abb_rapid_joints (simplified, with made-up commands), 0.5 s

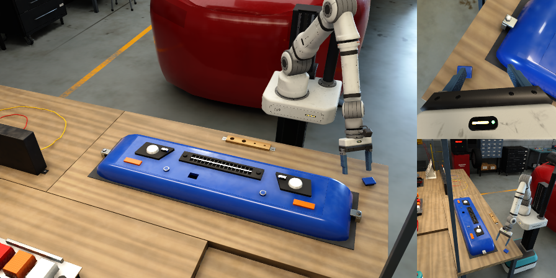R joints -39 31 122 -140 9 -39, 506 336 85, 48 27 -84, 58 -81 7, 90. Torso joints 544. Base. Camera 1667 212 1060, -73 -30 -62, -36 93 -2
MoveAbsJ [-39.2,31.3,122.4,-140.1,8.5,-38.7], v10, fine, tool0;
g_MoveTo 90.1;
Set_torso [544.2];
Set_base [0.0,0.0,0.0];

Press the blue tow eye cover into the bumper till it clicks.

MoveAbsJ [-48.4,35.8,124.1,-143.9,21.8,-18.9], v150, fine, tool0;
